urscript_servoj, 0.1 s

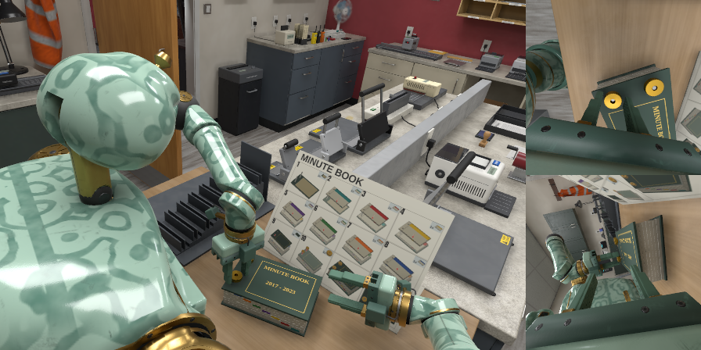R joints 85 32 -111 62 -31 97 -57, 475 -92 118, -42 89 -16, 8 -14 -99, 60. L joints 105 27 -112 125 -117 83 163, 340 85 80, 0 0 -100, 100 0 0, 37. Torso joints 368. Base. Camera -22 -406 715, 55 66 -51, 79 -60 8
servoj([1.4809, 0.5559, -1.9388, 1.0818, -0.5377, 1.6935, -0.9953]) # right
rq_move(116) # right
servoj([1.8411, 0.4643, -1.9606, 2.1788, -2.0387, 1.4567, 2.8392]) # left
rq_move(170) # left
set_torso([0.368])
set_base([0.000, 0.000, 0.0000])

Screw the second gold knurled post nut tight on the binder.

servoj([1.4797, 0.5550, -1.9389, 1.0797, -0.5381, 1.6950, -0.9966]) # right
servoj([1.8583, 0.4555, -1.9797, 2.1781, -2.0221, 1.4325, 2.7199]) # left
rq_move(195) # left
set_base([0.000, 0.000, 0.0001])
